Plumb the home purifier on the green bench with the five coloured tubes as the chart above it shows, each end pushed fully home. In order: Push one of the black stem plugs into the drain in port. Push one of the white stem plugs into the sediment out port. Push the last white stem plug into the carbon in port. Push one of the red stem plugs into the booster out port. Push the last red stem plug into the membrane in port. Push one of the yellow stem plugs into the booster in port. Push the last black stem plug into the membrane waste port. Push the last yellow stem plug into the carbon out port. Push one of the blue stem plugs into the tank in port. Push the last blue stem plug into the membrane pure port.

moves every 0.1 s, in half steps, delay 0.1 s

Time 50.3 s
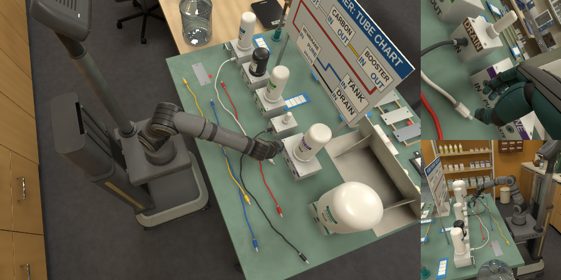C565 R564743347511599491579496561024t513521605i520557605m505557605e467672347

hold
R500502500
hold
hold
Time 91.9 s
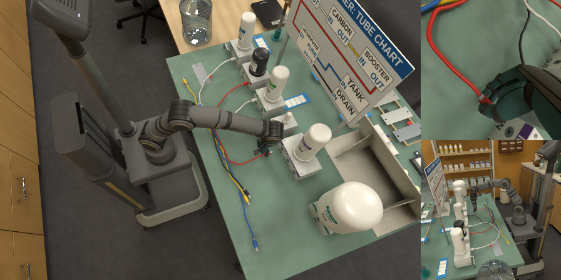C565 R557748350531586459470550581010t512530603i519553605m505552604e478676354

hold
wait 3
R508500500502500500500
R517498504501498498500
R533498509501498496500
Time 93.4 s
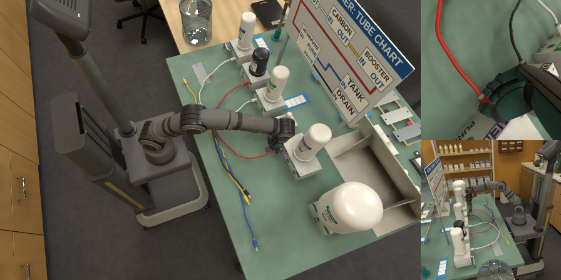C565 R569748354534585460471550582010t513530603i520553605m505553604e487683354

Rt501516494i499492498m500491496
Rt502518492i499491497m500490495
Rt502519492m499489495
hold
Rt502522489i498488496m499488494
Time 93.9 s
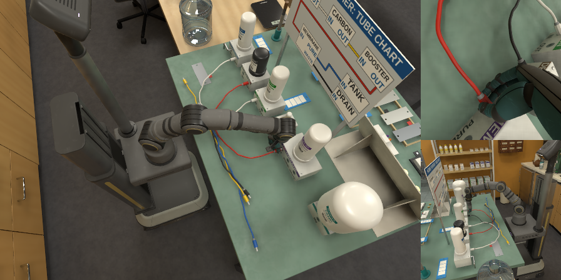C565 R569748354534585460471550582009t513531603i520553605m505552604e487683354

R506498499t503528485i498485495m499485493
R508498500t503529484i497485494m499484492
R510498500t503529484i497483493m499483491
R510498500
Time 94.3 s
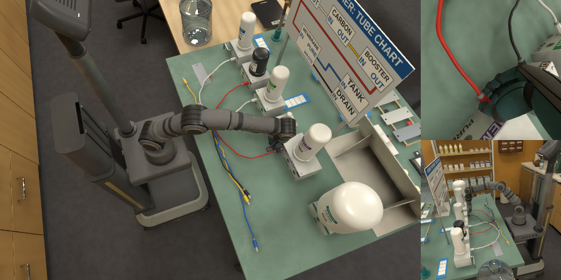C565 R570748354534585460470550582008t513532603i520553605m503552604e487683354

hold
hold
hold
R514498497
R518496496
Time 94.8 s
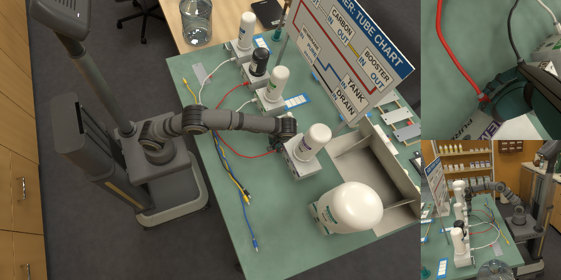C565 R570748354534585460470550581008t514532603i520553605m500552604e488684354

R519496495t501528484m504482491
R519496495
R522498497
R518500498t498528485i497482493m496484493
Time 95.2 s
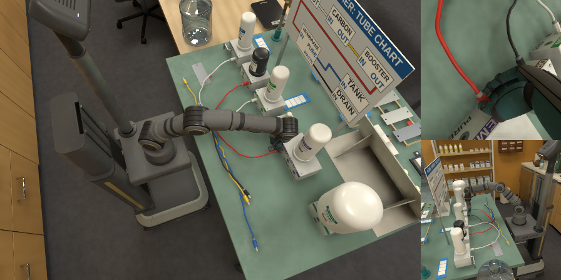C565 R571747354533586460470549582008t517532603i521553605m509553604e489685354

R514502497
R509502496t500528484i496483493
R498504499
R489504498
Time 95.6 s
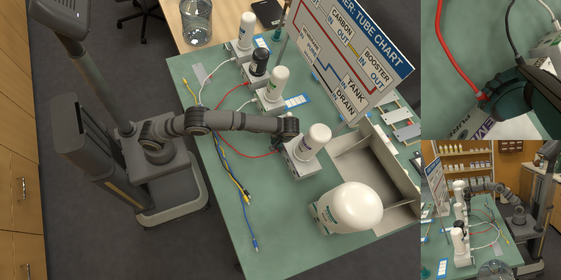C565 R572747354533585460470550582008t516533603i520554605m504554605e489685354

R489504498
hold
R493502497
hold
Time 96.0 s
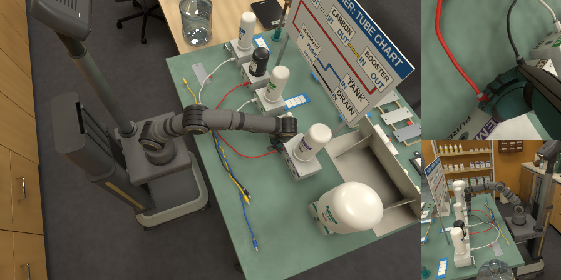C565 R571747354534585460471550581007t514533603i519553605m502552605e488684354

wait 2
R493502497500500502500e499498513
Re500498527
Re500498537
Re501498541
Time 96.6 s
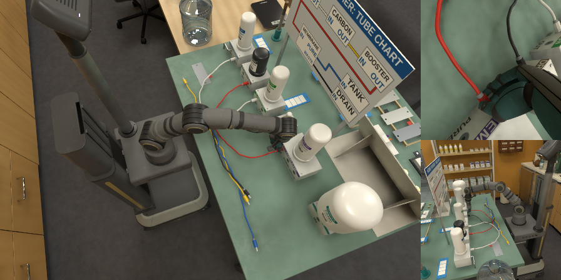C565 R571748355534585460471550582007t514533603i519553605m502552605e488683358

Re503500540
Re504502542
Re504506542
R496500499t502517493i500491497m502491496
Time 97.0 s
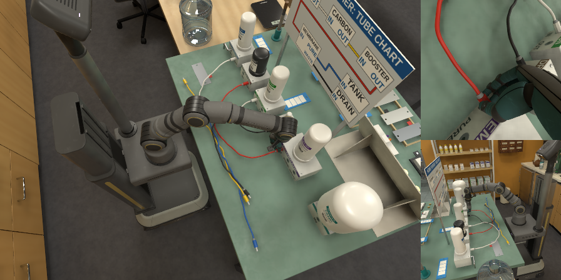C565 R571748355534585460471550582007t514532603i519553605m502552605e489684365

R500500500t500502500i500499500m500499500e505508523
R502500500t500499500i500501500m500501500
Rt500499499i499502500m499502500
R500498500t500499499i500502500m499502500
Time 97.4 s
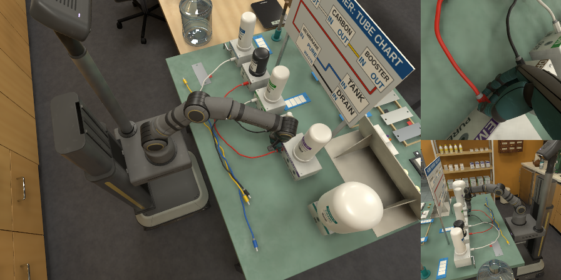C565 R571747355534585460471550582011t514530604i519554605m502554605e489685367

R495490503t500498500i500503500m499502500
R486476509t500497500i500504500m499504500
R473460518500502500500i500502500
R460452530502506501500t500495501i501500500m502502500
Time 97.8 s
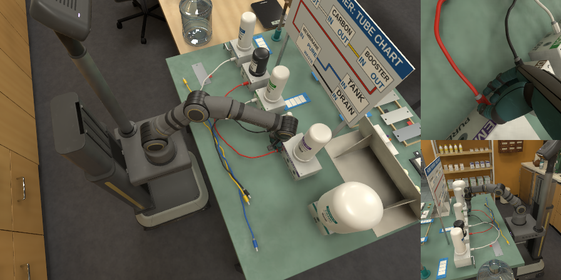C565 R570746355534585460470550582017t514528603i519558605m501557605e487683368

R446456543503514503500t499495501m503500500
R433468557508524506500t499495501
R420482572510536510500m502500500
R408492583515546511500
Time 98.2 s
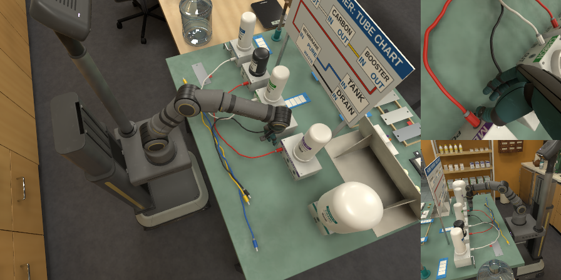C565 R560739363529587459477547585022t513522604i520557605m504558605e477675370

R400496591515550513500m501500500
R396498594517552512500
R395498594519552512500
R395498594521554510500
